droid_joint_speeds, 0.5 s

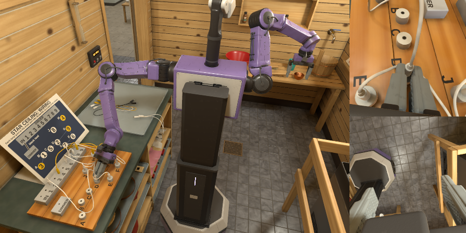R joints 156 -15 -54 116 52 -76 -43, 351 -474 359, 0 0 -100, 0 -100 0, 94. L joints 79 101 -38 107 -19 40 -111, -385 459 69, -71 19 -67, 26 97 0, 11. Torso joints 838. Base. Camera -1019 -88 1023, 76 19 -62, 25 -97 1

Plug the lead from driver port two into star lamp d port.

[-0.01, 0.01, 0.00, -0.01, 0.00, 0.00, 0.00, 0.00, -0.04, -0.05, 0.00, 0.05, -0.03, 0.02, 0.05, 1.00, -0.001, 0.000, 0.000, 0.000]
